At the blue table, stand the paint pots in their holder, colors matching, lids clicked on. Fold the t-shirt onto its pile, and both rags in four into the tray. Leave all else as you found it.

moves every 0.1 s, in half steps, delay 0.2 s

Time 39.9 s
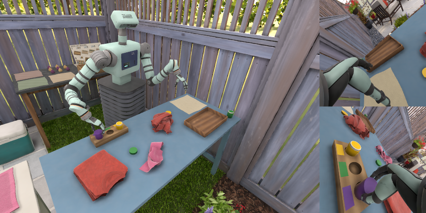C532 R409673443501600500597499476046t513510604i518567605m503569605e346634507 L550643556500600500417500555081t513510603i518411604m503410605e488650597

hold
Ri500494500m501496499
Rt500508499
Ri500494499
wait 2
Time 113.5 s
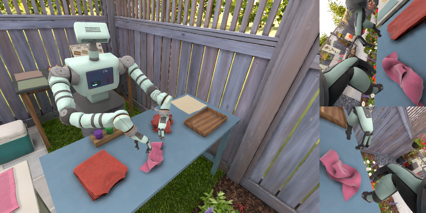C532 R485658393499600500597501476037t513514604i518564605m504564605e391622413 L511658420513599498517500599031t513482604i518439605m503439605e493633511

R498536500e504552485 L498536502e515548495
R498536502e504552485 L498536502e517548495
R498536502e504552485 L498536502e518548497
R498536502e504552485 L498536502e518548497
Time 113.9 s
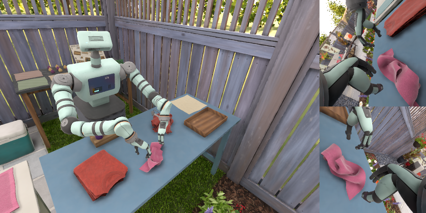C532 R485667393499600501597501476037t513514604i518564605m504564605e391634410 L511667420513599498517500599031t513482604i518439605m503439605e496645511

R498534502e503552483 L498534502e520546497
R496532503e503552483 L498534502e524544496
R496530503498500500500e503550481 L498530502e526542498
R498520502e505546479 L496520503e530536495
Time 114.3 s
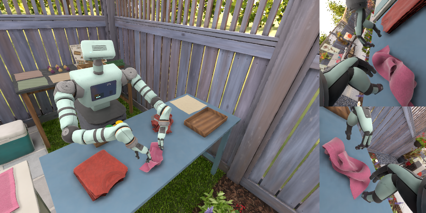C532 R485676393499600501597501476037t513514604i518564605m504564605e391645406 L511676420513599498517500599031t513482604i518439605m503439605e500655511

R498506502500500498500e505530483 Le526520498
R498496502e503510491 L498496502
L498490502498500498500
hold
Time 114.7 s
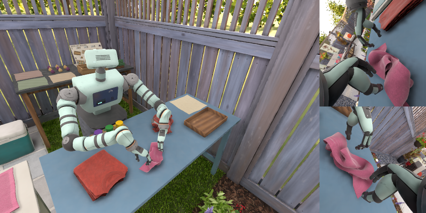C532 R485680393500600500597500476037t513514604i518564605m504564605e391655401 L511680420513599498517500599031t513482604i518439605m503439605e507663511

hold
hold
hold
L498500502
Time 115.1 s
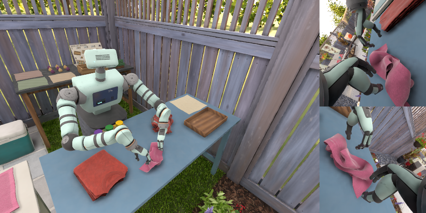C532 R484679393500600500597500476037t513514604i518564605m504564605e391654401 L511679420514599497517501599031t513482604i518439605m503439605e507663512

Le504492499
Le519474507
Le530456511
R498498502 L498498500e532448511
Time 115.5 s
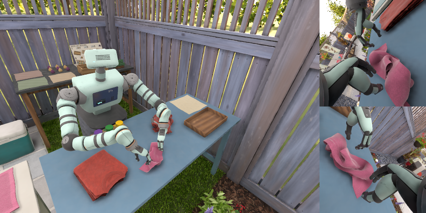C532 R485679393500600500597500476037t513514604i518564605m504564605e391654401 L511679420514599497517501599031t513482604i518439605m503439605e508662512

Le528444509
Le521450507
hold
L498498502
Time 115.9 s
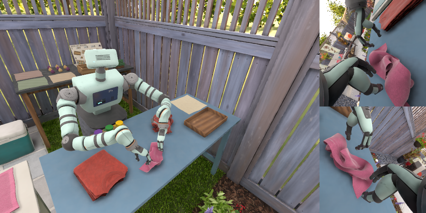C532 R485679393500600500597500476037t513514604i518564605m504564605e391654401 L511679420514599497517501599031t513482604i518439605m503439605e515652515

hold
hold
hold
hold
R498502500 L498502502
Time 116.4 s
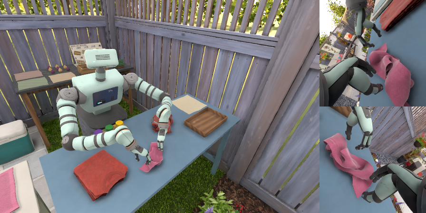C532 R485679393500600500597500476037t513514604i518564605m504564605e391654401 L511679420514599497517501599031t513482604i518439605m503439605e516648516

R498508500 L498508502
R498516502 L498516502
R496524503 L498522502
R496530503498500500500 L498528502
R498530500 L498530500502500500500
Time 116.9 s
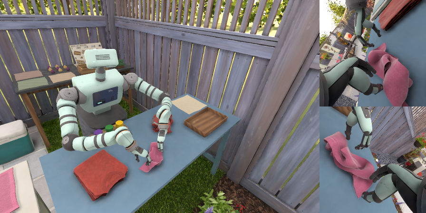C532 R485681393500600500597500476037t513514604i518564605m504564605e390656401 L511682420514599497517501599031t513482604i518439605m503439605e516649517

R498528500 L498528500
R498526502 L498524502
R498518502 L496518503
R498510502 L498510502
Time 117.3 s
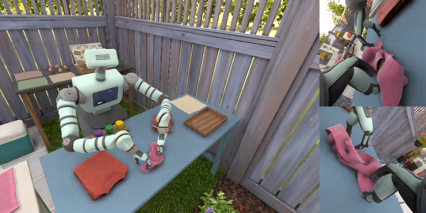C532 R484689393500600500597500476037t513514604i518564605m504564605e389659403 L511689420514599498517500599031t513482604i518439605m503439605e514653517

L498502502
L498500502
hold
hold
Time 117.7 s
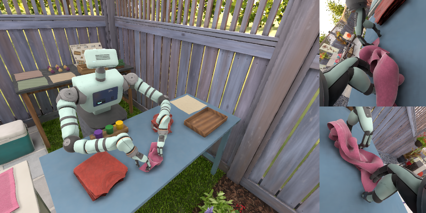C532 R484692393500600499597500476037t513514604i518564605m504564605e389660403 L511691420514599498517500599031t513482604i518439605m503439605e514654517

R498498500 Li500501500
Rt500502501i500497500m500497500 Lt500497500i500502500m500502500
Rt500505501i500495500m500495500 Lt500495500i500504500m500504500
Ri500495500m500495500 Lm500504500
Rt500505500i500495500m500495500 Lt500496500i500504500m500504500
Rt500505500i500495500m500495500 Lt500496500i500504500m500504500
Rt500506500i500495500m500495500 Li500504500m500504500
